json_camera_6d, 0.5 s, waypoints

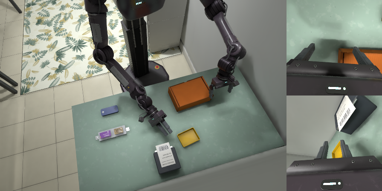R 137 205 980, 61 78 -16, -43 49 76, 34. L 455 -13 1043, 15 70 70, -96 28 -8, 110. Base. Camera 1070, -6 -43 -90
{"right": {"position": [0.137, 0.205, 0.980], "rotation": [-0.670, 0.396, -0.628, -0.428, 0.485, 0.762], "gripper": 0.034}, "left": {"position": [0.455, -0.013, 1.043], "rotation": [0.250, 0.658, -0.710, -0.956, 0.283, -0.075], "gripper": 0.110}, "base": [0.000, 0.000, 0.000]}

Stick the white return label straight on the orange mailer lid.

{"right": {"position": [0.100, 0.213, 0.965], "rotation": [-0.944, 0.290, -0.158, -0.104, 0.195, 0.975], "gripper": 0.034}, "left": {"position": [0.455, -0.013, 1.043], "rotation": [0.250, 0.658, -0.710, -0.956, 0.282, -0.076], "gripper": 0.110}, "base": [0.000, 0.000, 0.000]}
